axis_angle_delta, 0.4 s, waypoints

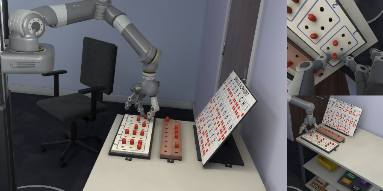R 577 -95 865, 0 0 -100, -44 90 0, 24, tips 0 -25 176, 30 109 168, 0 22 178, -30 108 170. Camera 199 -1419 1426, 25 91 -32, 97 -24 7

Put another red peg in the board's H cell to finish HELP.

position: 0.1 -0.1 2.1; rotation: -0.10 0.89 -0.45 0.2; gripper: 2.5; thumb: 0.0 -0.1 0.0; index: 0.0 1.5 -1.1; middle: 0.0 0.1 0.0; ring: 0.0 1.6 -1.2
